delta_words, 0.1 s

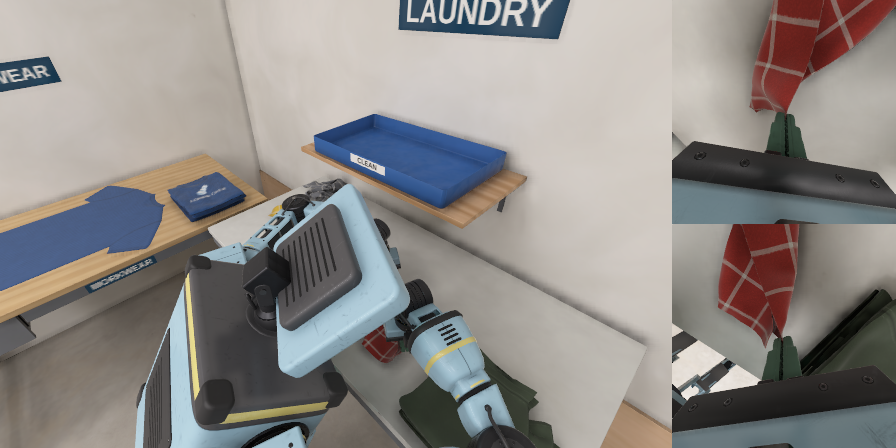R 136 767 496, 2 100 9, 100 -3 6, 2. L 113 770 728, 19 98 8, -98 20 -2, 2. Base. Camera 860, -3 59 80, 100 6 0

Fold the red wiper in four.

R right 16 up 1 near 3 cw 2 close 2 L right 24 up 1 near 4 cw 2 tipright 1 close 2 B488497514
